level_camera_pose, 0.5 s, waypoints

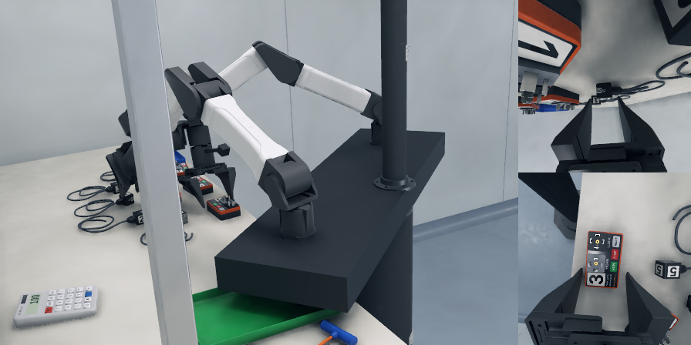R -148 561 1453, 11 97 -24, -89 -1 -46, 75. L -384 549 1527, -53 64 55, -72 0 -70, 45. Camera 588, -2 32 95, 100 7 0
R463640613511597476411499454075 L404637632447564555428500430045

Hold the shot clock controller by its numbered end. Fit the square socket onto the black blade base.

R463641613513596475411500454075 L404638632447565555428500430045
